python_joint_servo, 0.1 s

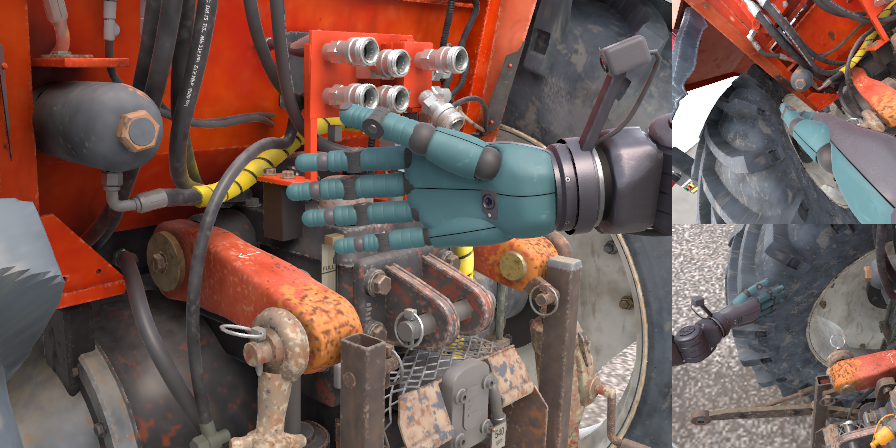R joints -52 98 4 70 -40 17, 313 607 1235, -59 79 -12, 80 60 -3, 26, tips 60 100 76, 27 137 96, 4 146 102, -17 140 95, -39 118 84. Torso joints 683. Camera -157 618 1319, 98 1 -21, 1 -100 0
arm.servo_j([-0.908, 1.705, 0.004, 1.228, -0.697, 0.298])
arm.gripper.move(0.026)
arm.move_thumb(0.060, 0.100, 0.076)
arm.move_index(0.027, 0.137, 0.096)
arm.move_middle(0.004, 0.146, 0.102)
arm.move_ring(-0.017, 0.140, 0.095)
arm.move_little(-0.039, 0.118, 0.084)
torso.move(0.683)

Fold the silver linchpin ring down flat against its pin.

arm.gripper.move(0.000)
arm.move_thumb(0.047, 0.086, 0.091)
arm.move_index(0.029, 0.120, 0.110)
arm.move_middle(0.005, 0.054, 0.108)
arm.move_ring(-0.013, 0.066, 0.110)
arm.move_little(-0.032, 0.076, 0.099)
